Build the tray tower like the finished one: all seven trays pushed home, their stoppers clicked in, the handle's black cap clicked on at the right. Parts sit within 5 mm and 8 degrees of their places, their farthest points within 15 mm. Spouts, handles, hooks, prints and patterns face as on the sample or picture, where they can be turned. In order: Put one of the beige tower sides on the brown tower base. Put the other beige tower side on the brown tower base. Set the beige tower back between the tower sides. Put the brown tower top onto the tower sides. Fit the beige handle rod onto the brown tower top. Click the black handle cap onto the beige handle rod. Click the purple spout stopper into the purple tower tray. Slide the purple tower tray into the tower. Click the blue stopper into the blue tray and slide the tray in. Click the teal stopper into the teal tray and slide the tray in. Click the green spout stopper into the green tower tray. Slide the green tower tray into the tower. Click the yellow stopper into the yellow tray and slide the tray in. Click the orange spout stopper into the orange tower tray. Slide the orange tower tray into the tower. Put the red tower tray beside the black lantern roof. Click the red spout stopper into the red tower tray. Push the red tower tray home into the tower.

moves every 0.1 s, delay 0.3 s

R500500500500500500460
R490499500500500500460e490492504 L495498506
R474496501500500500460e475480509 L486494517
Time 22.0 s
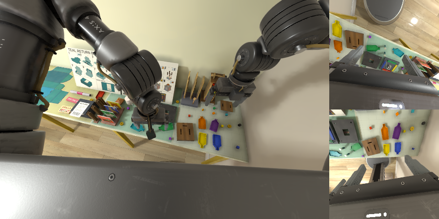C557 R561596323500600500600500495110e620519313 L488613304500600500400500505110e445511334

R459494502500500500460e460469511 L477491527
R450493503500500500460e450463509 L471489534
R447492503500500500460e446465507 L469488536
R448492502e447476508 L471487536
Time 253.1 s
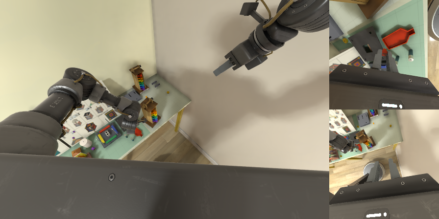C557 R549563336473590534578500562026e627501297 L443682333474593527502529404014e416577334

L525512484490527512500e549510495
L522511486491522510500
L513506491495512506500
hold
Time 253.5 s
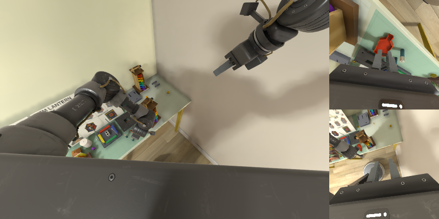C557 R549563336473590534578500562026e627501297 L455688325467590527450507414014e443583334

hold
hold
hold
hold
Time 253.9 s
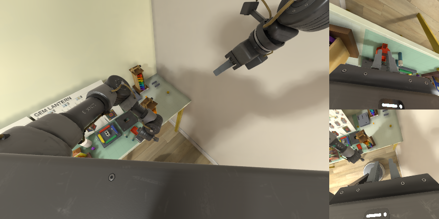C557 R549563336473590534578500562026e627501297 L458689323465590526441501419014e449585333

L499501502
L497503504
L497505503
L498506501
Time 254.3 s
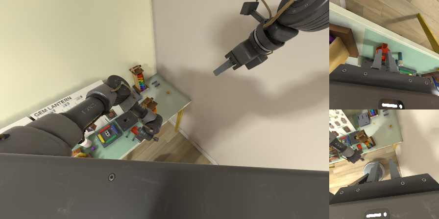C557 R549563336473590534578500562026e627501297 L458689323465590526441501419014e449585333

L500507500
L501507500
hold
L500502499
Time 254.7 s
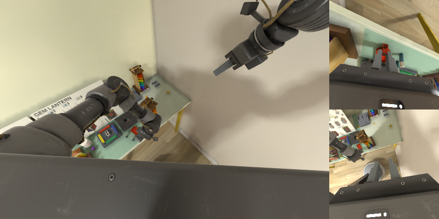C557 R549563336473590534578500562026e627501297 L458691324465590526441501419014e449586333

hold
hold
hold
L500502500
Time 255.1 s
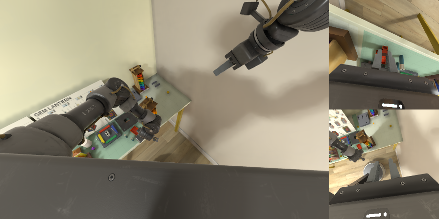C557 R549563336473590534578500562026e627501297 L458693324465590526441501419014e448587332

L500505500
L500507500
L500508500
L500511500
L500513500499500499500e493510496
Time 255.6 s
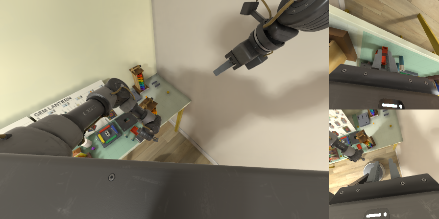C557 R549563336473590534578500562026e627501297 L458694324465590526441501419014e448588332

hold
hold
hold
hold
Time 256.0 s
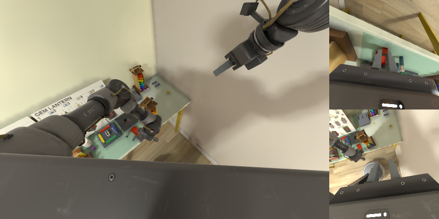C557 R549563336473590535578500562026e627501298 L457694325464589527441500419014e448589332

L499502500
L501490500
L507475499
L517463496e523469509
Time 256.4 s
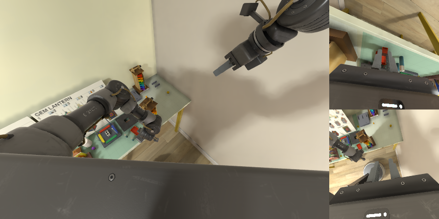C557 R549563336473590534578500562026e627501298 L458694325464589527441501419014e448589332

L528458492e541460507
L535458490e547459503
L537459491e547460498
L536460492e544458495
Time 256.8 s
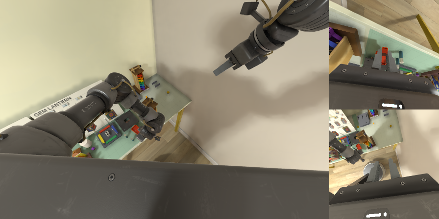C557 R549563336473590534578500562026e628501297 L463683323466590526441501419014e452582333

L536459492e538460493
L536460492e535460490
L537462498e532459488
L538466508
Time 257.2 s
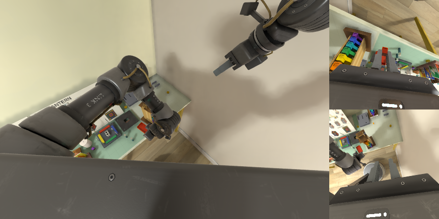C557 R549563336473590534578500562026e627501297 L478665319465590526441501419014e470565333

L537475523
L532485536e503490498
L524493540e499497501
L516499536e498504502
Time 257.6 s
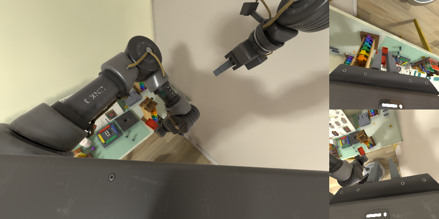C557 R549563336473590534578500562026e627501297 L494650321465590526441500419014e483548330

L509501521e499504502
L503500507e500501500
hold
hold
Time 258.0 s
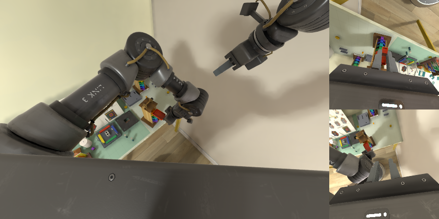C557 R549563336473590534578500562026e627501297 L504647335465590526441500419014e484546328

hold
hold
L499501500
L499501500
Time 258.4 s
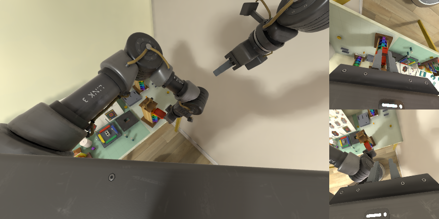C557 R549563336473590534578500562026e627501297 L504647336465590526441501419014e484546329

hold
L500500500
hold
hold
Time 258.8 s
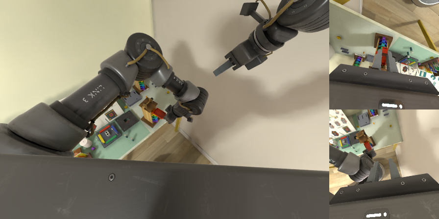C557 R549563336473590534578500562026e627501297 L504648336465590526441500419014e484546329

L495499503500501500500
L489499507
L487499509
L487499509
L486500510
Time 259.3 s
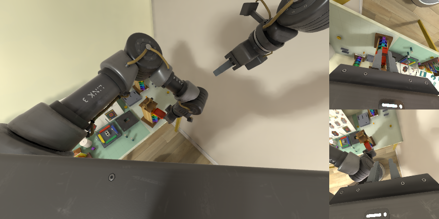C557 R549563336473590534578500562026e627501297 L503647337465590526441500420014e483546329

L484500512
L481500514
L479500515
L480500515
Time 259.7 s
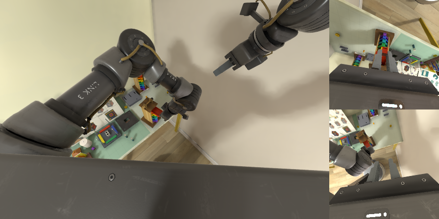C557 R549563336473590534578500562026e627501297 L497647341465590526440500420014e477545333

L482500513
L487501510
L491501506
L495500503
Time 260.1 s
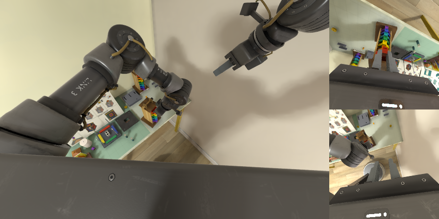C557 R549563336473590534578500562026e627501297 L489647347465590526440500420014e471544335

L499500501500500500512
L500500500
hold
hold
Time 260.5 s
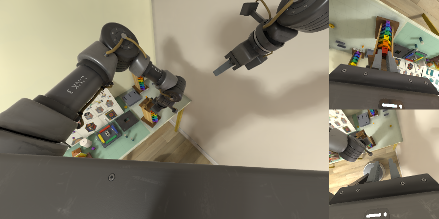C557 R549563336473590534578500562026e627501297 L485648350465590526440500420014e467544336

hold
hold
hold
hold
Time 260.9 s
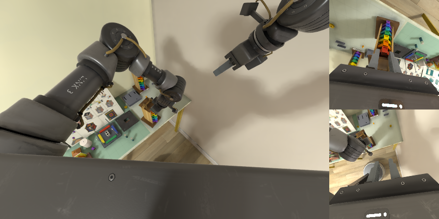C557 R549563336473590534578500562026e627501297 L485648350465590526440500420026e467544336

L500499500
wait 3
L506499494
L514497489500500500534
L520493485
L522488484
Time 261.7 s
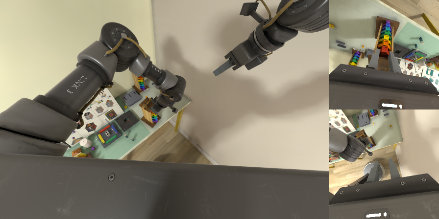C557 R549563336473590534578500562026e627501297 L486648350465590526441501420026e467544336

L524481482e521485490
L524475482e525475486
L521475484e522474486
L516481487
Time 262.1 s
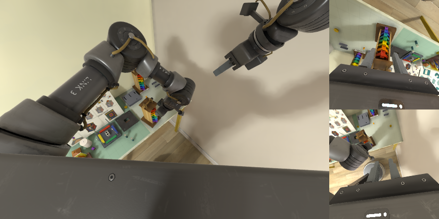C557 R549563336473590534578500562026e627501297 L494644343465590526440500420056e473542334

L509490492
L503496498
hold
hold
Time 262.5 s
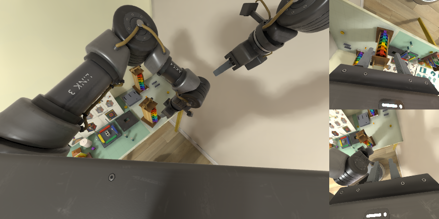C557 R549563336473590534578500562026e627501297 L502634337465590527440501420060e482533329

hold
hold
hold
hold
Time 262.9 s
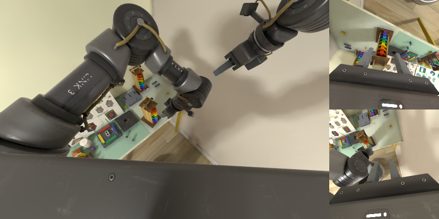C557 R549563336473590534578500562026e627501297 L503634337465590526440500420060e482533328

hold
hold
hold
hold
hold
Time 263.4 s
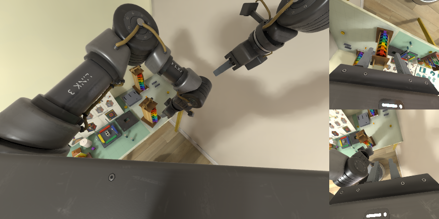C557 R549563336473590534578500562026e627501297 L503634337465590526440500420060e482533328

hold
hold
hold
hold
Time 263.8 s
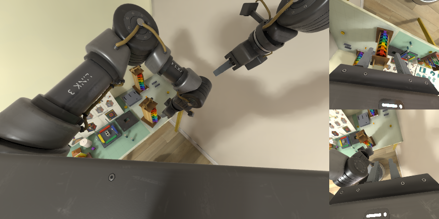C557 R549563336473590534578500562026e627501297 L502634337465590526440500420060e482533328

hold
hold
hold
hold
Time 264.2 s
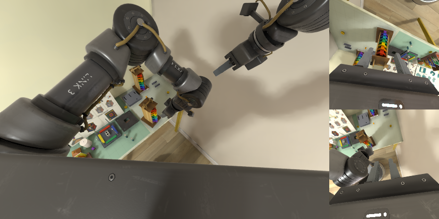C557 R549563336473590534578500562026e627501297 L503634337465590526440500420060e482533328

done
